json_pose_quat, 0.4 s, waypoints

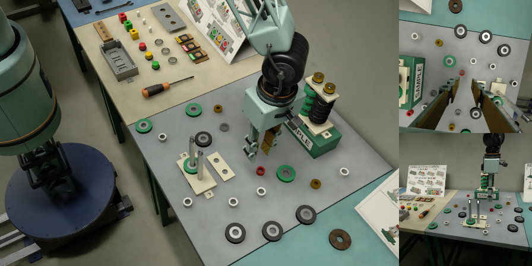R 584 -599 118, -2 2 -100, -100 0 2, 40. Camera 159 -1014 970, 29 52 -81, 87 -49 0
{"arm": {"position": [0.584, -0.599, 0.118], "rotation": [0.000, -0.708, 0.706, 0.013], "gripper": 0.040}}

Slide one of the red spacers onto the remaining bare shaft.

{"arm": {"position": [0.599, -0.611, 0.041], "rotation": [0.001, -0.708, 0.706, 0.000]}}
